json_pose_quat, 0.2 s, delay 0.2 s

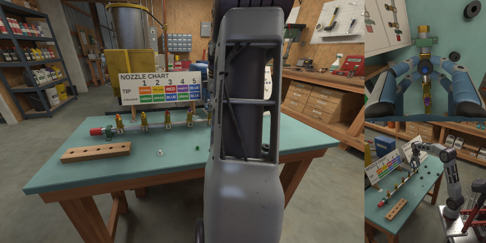R 654 -452 100, 0 1 -100, -80 60 0, 21, tips 18 -19 146, 18 18 146, -18 18 146, -18 -18 146. Base. Head -47 27. Camera 312 123 366, 61 -65 -46, -73 -68 0
{"arm": {"position": [0.654, -0.452, 0.100], "rotation": [0.002, -0.448, 0.894, 0.003], "gripper": 0.021, "thumb": [0.018, -0.019, 0.146], "index": [0.018, 0.018, 0.146], "middle": [-0.018, 0.018, 0.146], "ring": [-0.018, -0.018, 0.146]}, "base": [0.000, 0.000, 0.000], "head": [-0.818, 0.480]}

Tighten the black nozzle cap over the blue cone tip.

{"arm": {"rotation": [0.001, -0.725, 0.689, 0.003], "gripper": 0.028, "thumb": [0.018, -0.023, 0.147], "index": [0.018, 0.022, 0.147], "middle": [-0.018, 0.022, 0.147], "ring": [-0.018, -0.022, 0.146]}}
